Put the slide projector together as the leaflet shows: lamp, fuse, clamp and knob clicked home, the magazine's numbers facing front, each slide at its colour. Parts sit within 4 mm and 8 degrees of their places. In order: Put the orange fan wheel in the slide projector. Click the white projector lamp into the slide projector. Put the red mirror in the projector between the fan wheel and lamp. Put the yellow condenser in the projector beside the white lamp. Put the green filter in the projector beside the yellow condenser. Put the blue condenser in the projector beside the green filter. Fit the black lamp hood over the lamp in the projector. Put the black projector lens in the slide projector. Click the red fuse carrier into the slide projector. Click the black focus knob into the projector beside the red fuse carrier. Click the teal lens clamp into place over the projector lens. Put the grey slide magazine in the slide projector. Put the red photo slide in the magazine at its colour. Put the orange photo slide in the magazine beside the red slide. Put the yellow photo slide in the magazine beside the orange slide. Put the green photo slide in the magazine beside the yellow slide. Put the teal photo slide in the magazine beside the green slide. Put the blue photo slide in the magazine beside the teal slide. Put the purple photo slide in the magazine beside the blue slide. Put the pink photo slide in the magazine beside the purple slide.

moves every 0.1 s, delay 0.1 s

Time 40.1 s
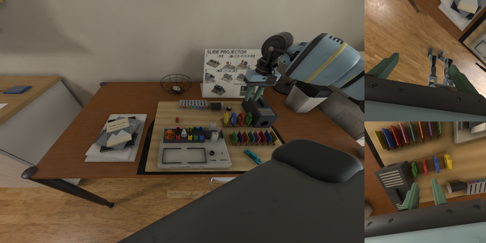C547 R579585363500600500400500499029e624541301 L402532265500600500591500541110e370513203 E476547

R500521500
R500531500
R500536500
R500533500
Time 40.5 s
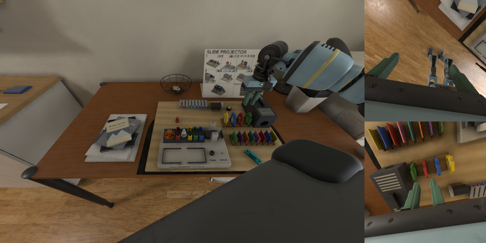C547 R579593363500600500400500499023e624543301 L402532265500600500591500541110e370513203 E476547

R500524500
R500512500
R500503500
hold
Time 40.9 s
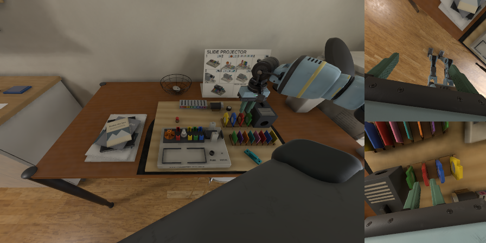C547 R579604363500600500400500499023e624545301 L402532265500600500591500541110e370513203 E476547

hold
R499508499499499500500
R499515498
R499518498500499500500
R500516499500499500500
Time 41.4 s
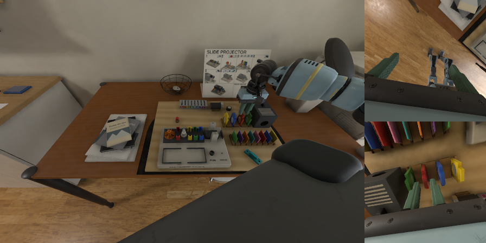C547 R578607363500600499400500498023e624546301 L402532265500600500591500541110e370513203 E476547

R500510500
R500504500
hold
hold
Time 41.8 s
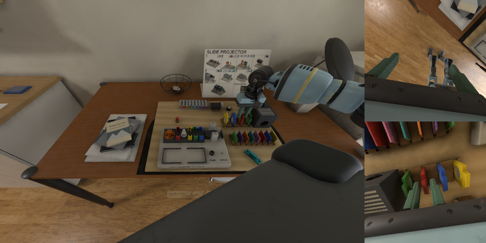C547 R578611363500600499400500498023e623547301 L402532265500600500591500541110e370513203 E476547

R500500500500500500494
hold
R500500500500500500494
R500499500500500500494
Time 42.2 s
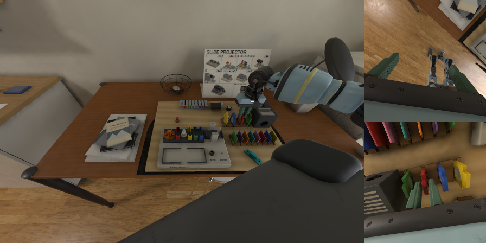C547 R578612363500600499400500498017e623547301 L402532265500600500591500541110e370513203 E476547

R500499500500500500495
R500500500500500500497
R500500500500500500497
hold
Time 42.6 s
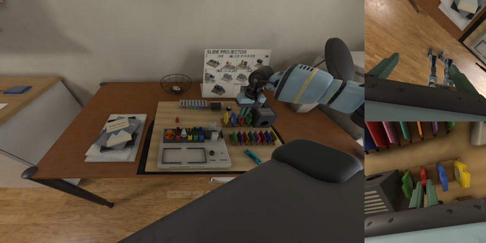C547 R578611363500600499400500498008e623547301 L402532265500600500591500541110e370513203 E476547

R500499500
R500491500
R500480501
R500465501
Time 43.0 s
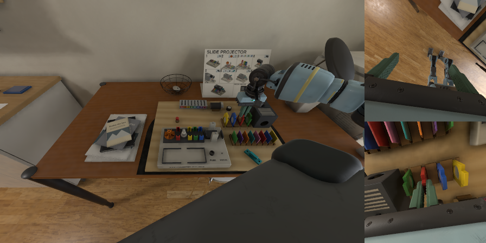C547 R578609363500600499400500498007e623547301 L402532265500600500591500541110e370513203 E476547

R497454500
R484454495e494488507
R467461490499500500500e488488512
R453475485498500500500e481492518
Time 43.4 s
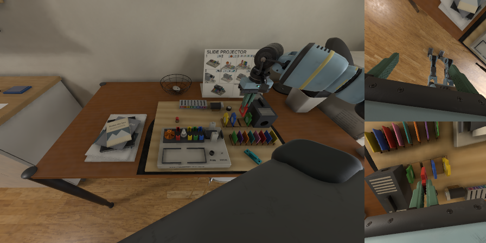C547 R573590361500600499400500497007e623543302 L402532265500600500591500541110e370513203 E476547

R444487483497501500500e477495521
R442492481497500500500
R441492481497500500500
R442494481497500500500
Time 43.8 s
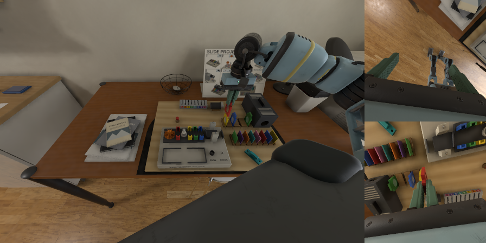C547 R549583353500600495400500497007e613540310 L402532264500600500591500541110e370513203 E476547

R441499481497500500500
R441502481497500501500
R441503481497500501500e458499518
R441504481e455498516
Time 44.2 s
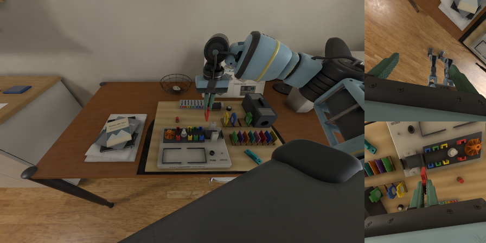C547 R524583345501600491400500498007e596540320 L402532264500600500591500541110e370513203 E476547

R443505482499500500500e454497513
R450510484e456502510
R458515487499500501500e465507506
R475520492
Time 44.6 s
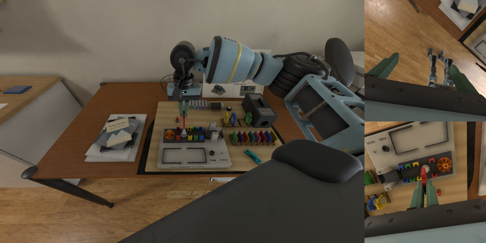C547 R500586338501599489400501498007e576539327 L402532264500600500591500541110e370513203 E476547

R490520496
R499513499
hold
hold
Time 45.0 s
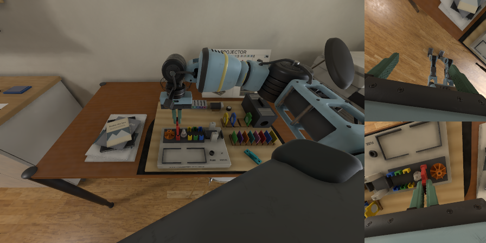C547 R495593336500599489400500498007e570543327 L402532265500600500591500541110e370514203 E476547

hold
R501502500
R501504501
R501505501
R500505501
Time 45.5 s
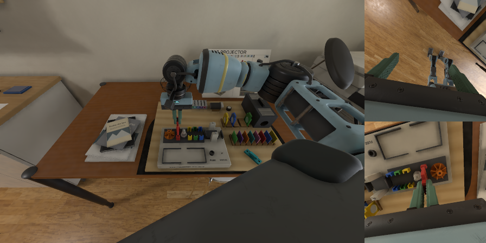C547 R495594336500599489400500498007e571544327 L402532265500600500591500541110e370514203 E476547

R500504502
R500502503
R500502502501500500500
R500504500502500500500
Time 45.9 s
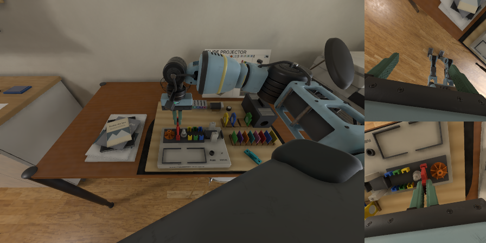C547 R495596337500599489400500498007e570545327 L402532265500600500591500541110e370514203 E476547

R500508498505500500500
R500512496508500500500
R500513496507499501500
R500511497504499501500
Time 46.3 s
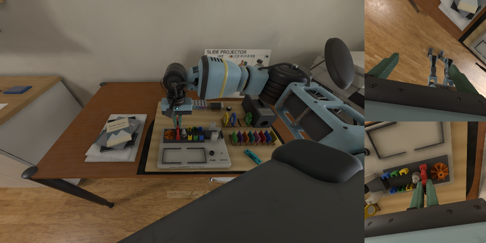C547 R495600336501600497400500497007e571545327 L402532265500600500591500541110e370514203 E476547

R500506499502500500500
hold
hold
R500501500500500500515
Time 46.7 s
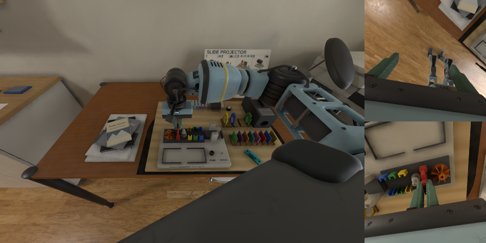C547 R495602336500600500400500497007e572547327 L402532265500600500591500541110e370513203 E476547

hold
hold
hold
R500494500
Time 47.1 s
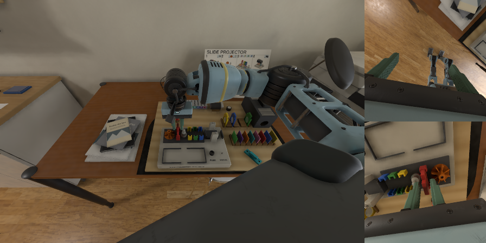C547 R496602335500600500400500497022e572547327 L402532265500600500591500541110e370514203 E476547

R500484500
R511478505
R531479514
R547487521
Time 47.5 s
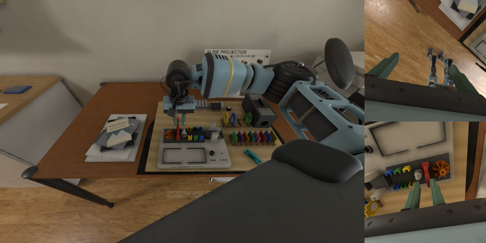C547 R499595337500600500400500497022e574544327 L402532265500600500591500541110e371513203 E476547

R554497524e546496488
R557505525500501499500
R557508525
R557510524
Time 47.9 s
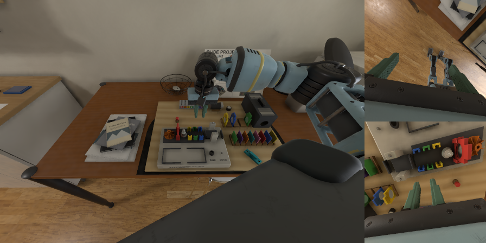C547 R523595348500600500400500498022e593543322 L402532265500600500591500541110e370514203 E476547

R557510524
R556511525
R555513524
R543516519
